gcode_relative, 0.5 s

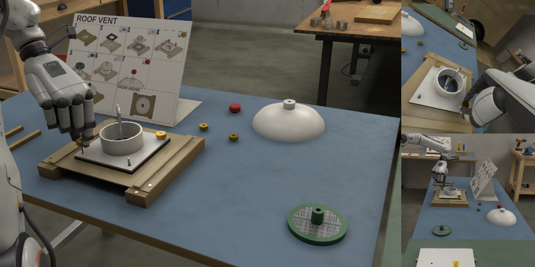R 505 291 89, 0 0 -100, -29 -96 -1, 7, tips 22 46 176, 23 86 178, 9 64 89, -15 61 79, -31 59 72. Base. Camera -95 -347 526, 78 42 -47, 46 -89 -4

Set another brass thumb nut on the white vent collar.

G91 G1 X-0.2 Y0.1 Z-10.4 A0.0 B0.0 C0.0 S0.0
